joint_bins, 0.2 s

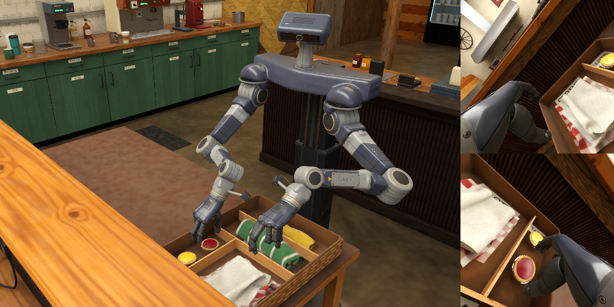R joints 2 50 -65 73 11 -80 59, 563 31 75, 1 -5 -100, 100 -1 1, 77, tips 15 0 124, 24 93 126, 6 93 125, -10 41 65, -21 39 60. L joints 68 65 -81 100 42 -55 21, 579 302 193, 28 9 -96, -95 18 -26, 77, tips 15 0 124, 23 -93 125, 6 -93 125, -10 -40 66, -22 -39 60. Torso joints 646. Base. Camera 1328 908 964, -63 -64 -44, -71 70 0

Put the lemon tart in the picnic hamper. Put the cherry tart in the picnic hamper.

132 137 134 150 136 103 123 206 128 128 128 128 128 128 128 128 128 128 128 128 128 128 128 142 131 129 143 139 122 123 206 128 128 128 128 128 128 128 128 128 128 128 128 128 128 128 128 128 128 128
